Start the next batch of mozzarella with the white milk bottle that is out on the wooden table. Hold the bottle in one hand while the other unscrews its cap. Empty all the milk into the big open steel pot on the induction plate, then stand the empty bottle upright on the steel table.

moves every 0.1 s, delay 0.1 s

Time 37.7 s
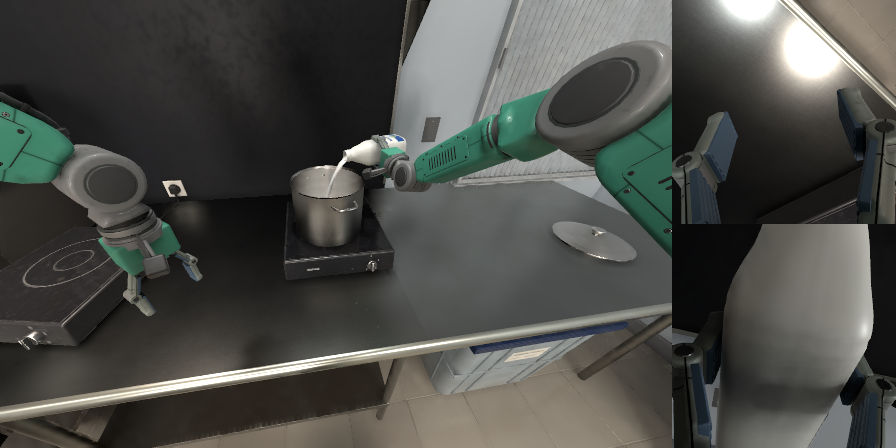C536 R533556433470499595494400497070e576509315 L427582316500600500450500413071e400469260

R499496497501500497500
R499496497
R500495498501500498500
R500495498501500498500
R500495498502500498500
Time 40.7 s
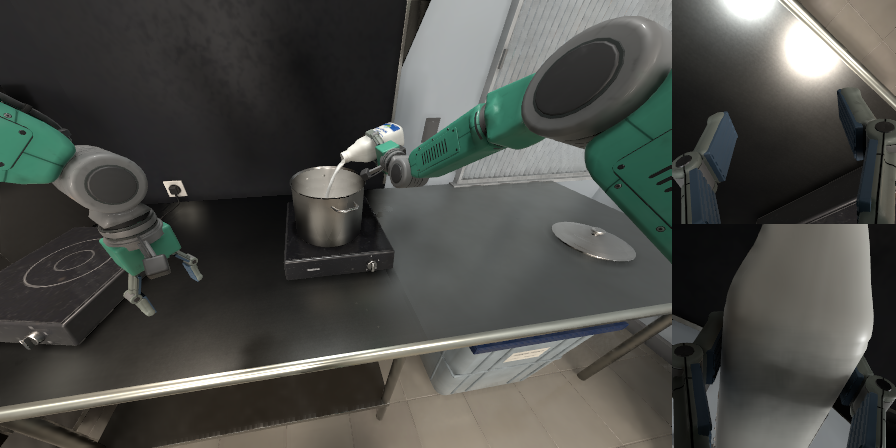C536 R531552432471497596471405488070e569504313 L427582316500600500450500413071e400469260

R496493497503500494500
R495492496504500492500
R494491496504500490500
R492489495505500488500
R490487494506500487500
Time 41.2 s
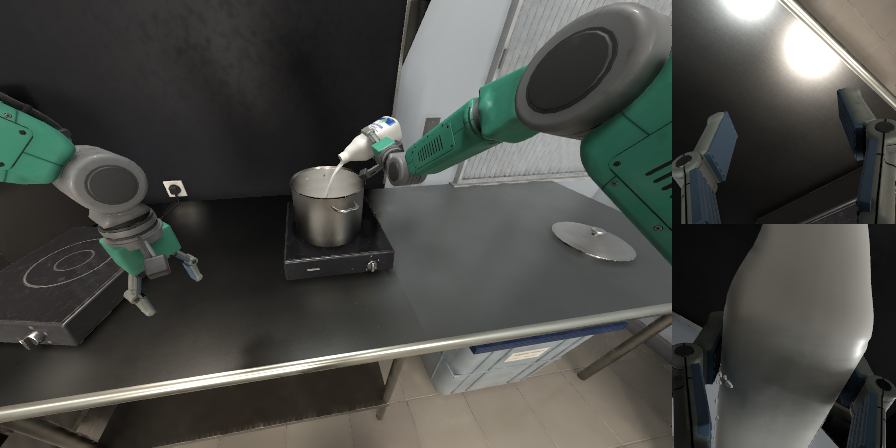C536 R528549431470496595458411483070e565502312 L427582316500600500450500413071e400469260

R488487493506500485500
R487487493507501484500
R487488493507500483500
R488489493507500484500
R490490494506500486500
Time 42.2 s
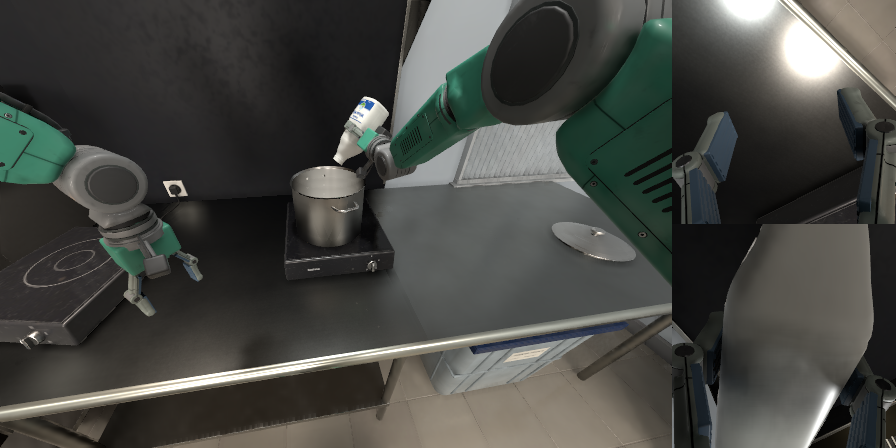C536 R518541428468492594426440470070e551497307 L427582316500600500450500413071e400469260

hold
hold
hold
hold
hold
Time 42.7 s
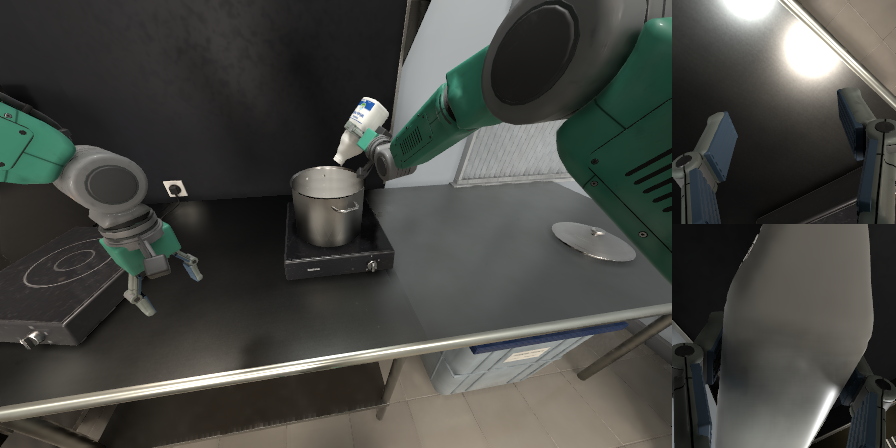C536 R518541428468493594426440470070e551497307 L427582316500600500450500413071e400469260

hold
hold
hold
hold
hold
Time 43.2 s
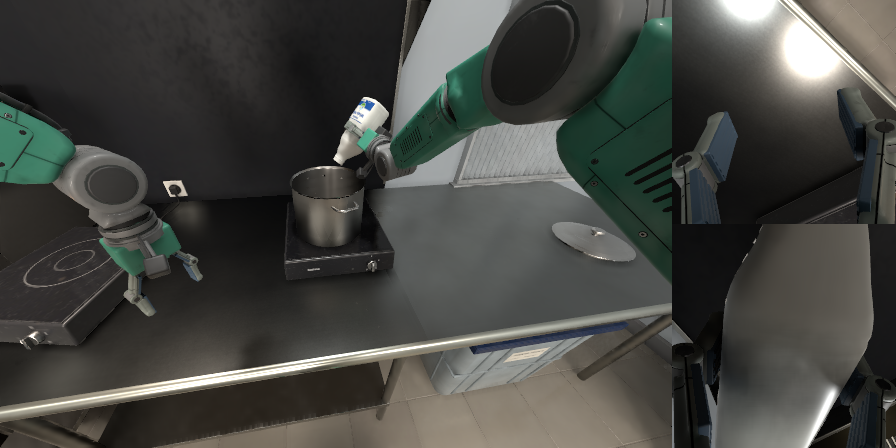C536 R518541428468493594426440470070e551497307 L427582316500600500450500413071e400469260

hold
hold
hold
hold
hold
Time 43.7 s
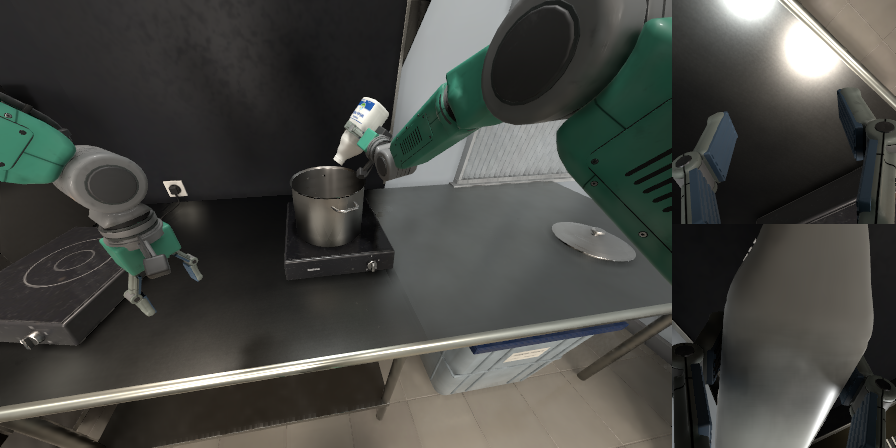C536 R518541428468493594426440470070e551497307 L427582316500600500450500413071e400469260

hold
hold
hold
hold
hold
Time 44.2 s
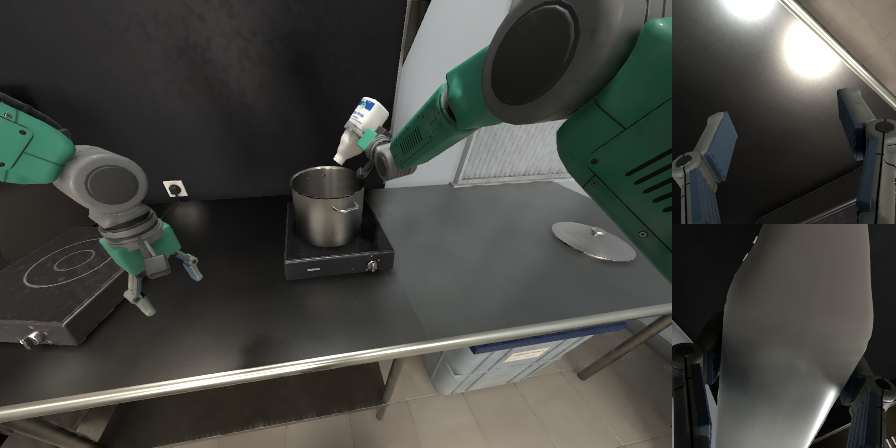C536 R518541428468493594426440470069e551497307 L427582316500600500450500413071e400469260

hold
hold
hold
hold
hold
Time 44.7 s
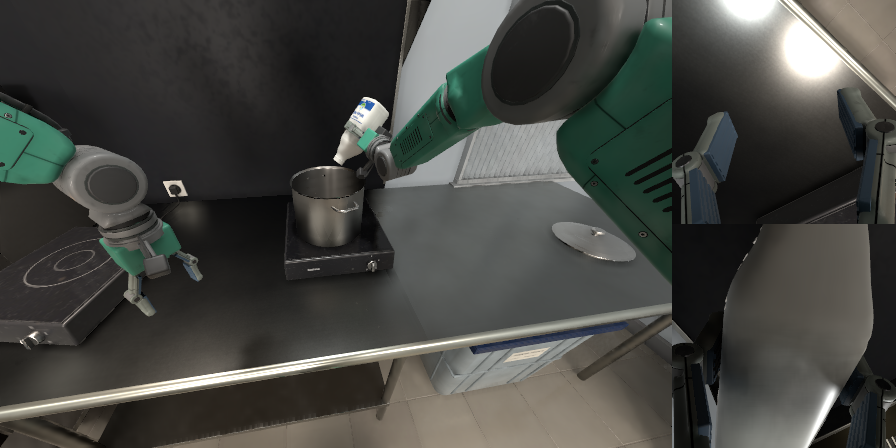C536 R518541428468493594426440470069e551497307 L427582316500600500450500413071e400469260

hold
hold
hold
hold
hold
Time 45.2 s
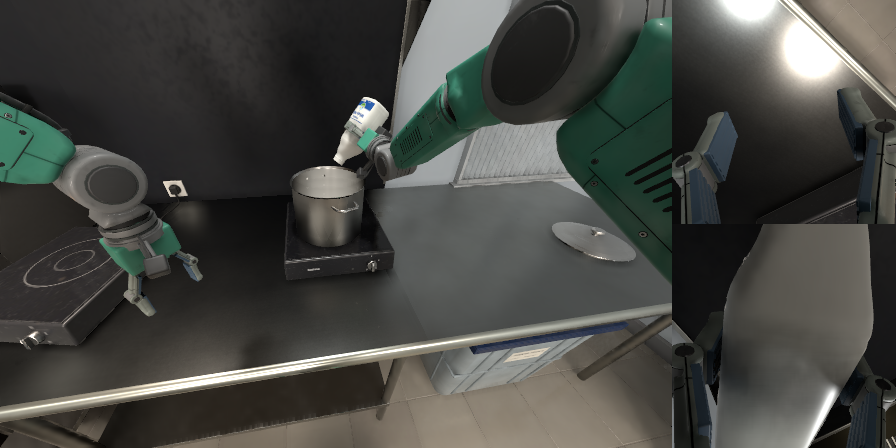C536 R518541428468493594426440470069e551497307 L427582316500600500450500413071e400469260

hold
hold
hold
hold
R505500500498500504500
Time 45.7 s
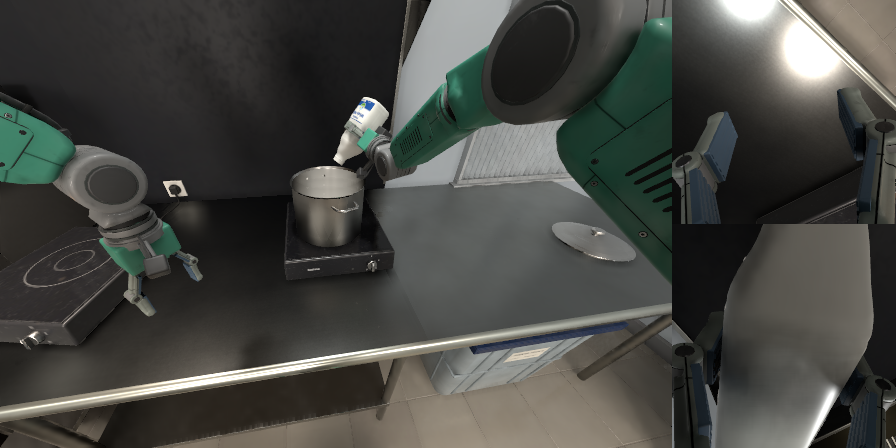C536 R518541428468493594426440470069e551497307 L427582316500600500450500413071e400469260

R509502502496500509500
R513505503494500513500
R515508504493500516500
R516509504493500518500
R516509505493500518500
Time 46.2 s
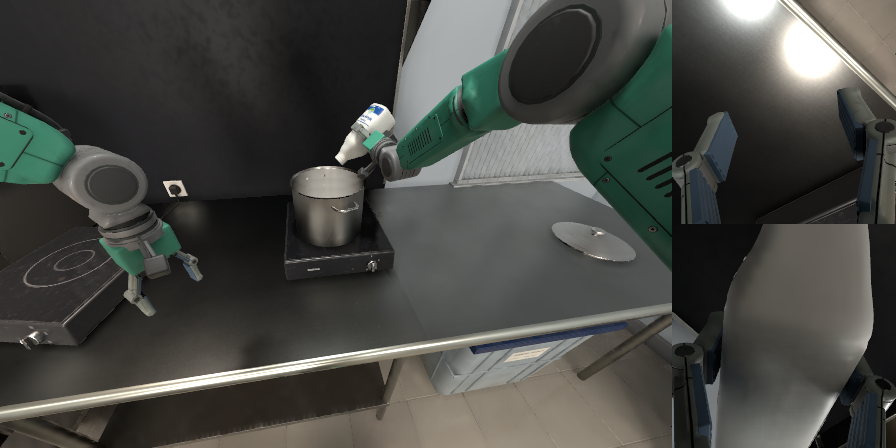C536 R523544429469495595439424476069e557498309 L427582316500600500450500413071e400469260

R516510504493500518500
R515511503492500518500
R514508500493500518500
R514505497493500518500
R515503492493499518500e520503502
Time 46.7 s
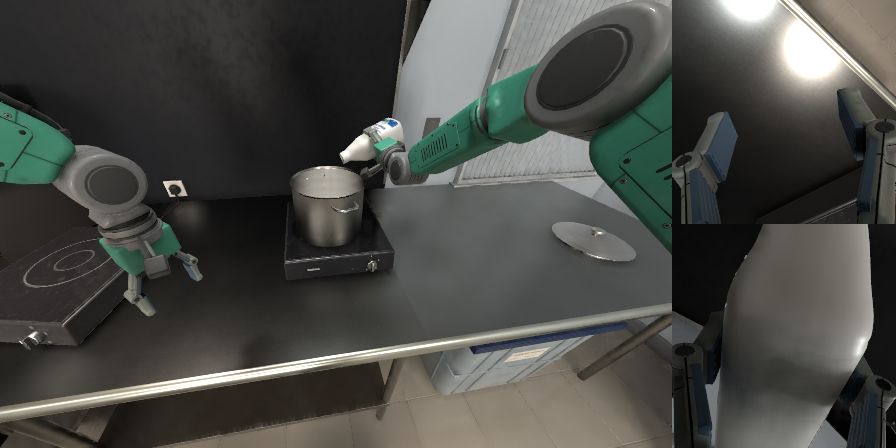C536 R530550431471497596467407487069e568502312 L427582316500600500450500413071e400469260

R517502489492499518500
R519503487493500518500
R521505487493501518500
R523507486493502518500
R524507485493503518500
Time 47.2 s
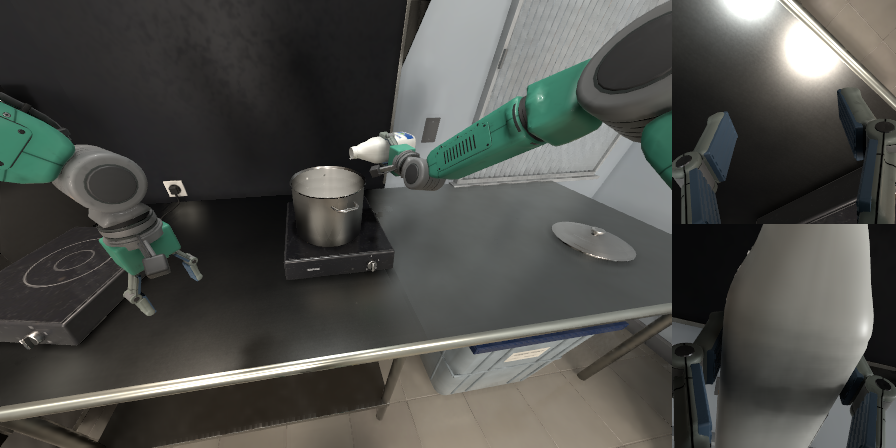C536 R538552427472500596495400499069e581501312 L427582316500600500450500413071e400469260

R525508484494503518500
R526510483494504518500
R528512483494505518500
R528513482494505518500
R529514482495505518500
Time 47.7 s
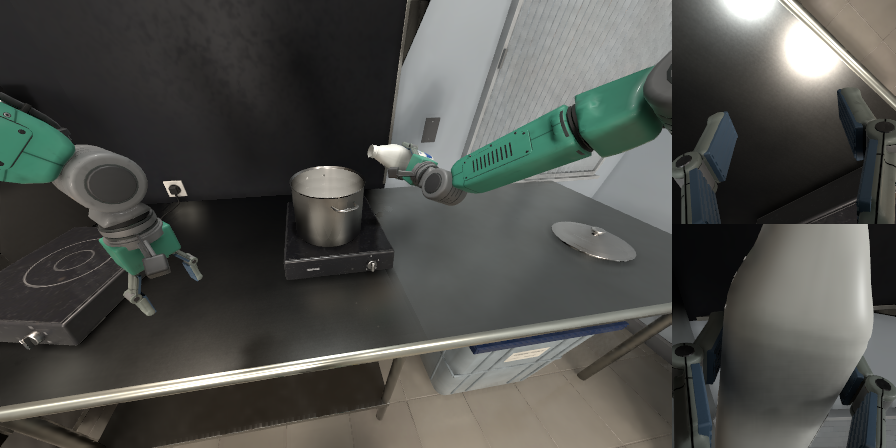C536 R552558418478503598531406510069e596502309 L427582316500600500450500413071e400469260

R529515482495505517500
R530516482496506518500
R530517481496506518500
R529519481496506518500e525516494
R529519481497506518500
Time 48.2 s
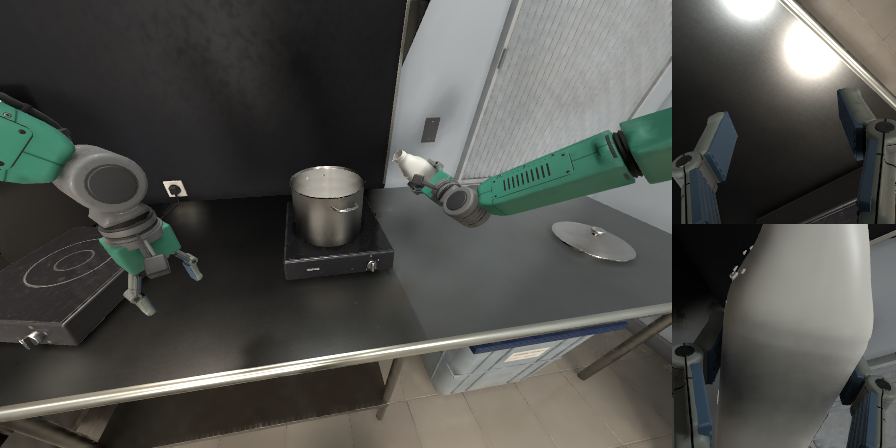C536 R568568409487506599560421512069e613508305 L427582316500600500450500413071e399469260

R528521482497507518500
R529522482498507518500
R527522482498506518500
R527523482498505518500
R526524483499505518500
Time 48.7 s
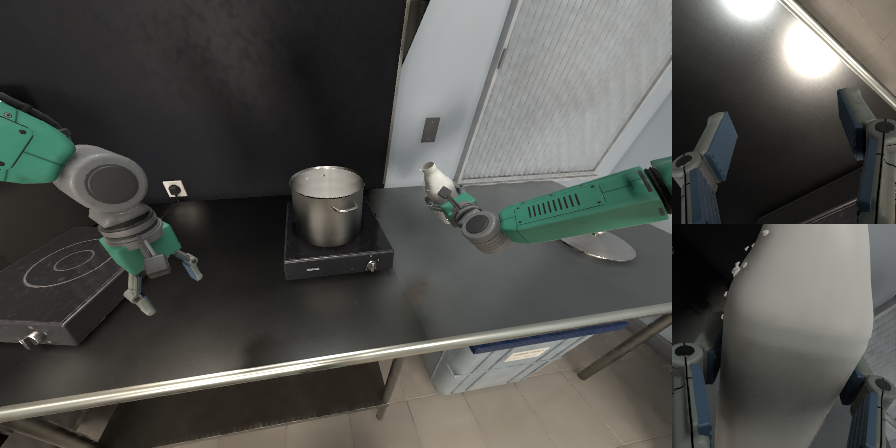C536 R582580400496508600584446508069e626517300 L427582316500600500450500413071e399469260

R524525484499505519500
R522528485499504519500
R521528485500504519500
R520529486500503518500
R518530487500503518500
